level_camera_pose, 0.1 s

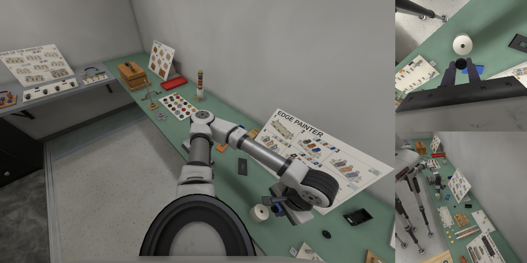R 284 547 105, 1 100 0, -31 1 95, 26. Base. Head 0 49. Camera 685, 0 75 66, 100 0 0
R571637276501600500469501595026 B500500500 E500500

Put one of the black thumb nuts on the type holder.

R567638284501600500440501580000
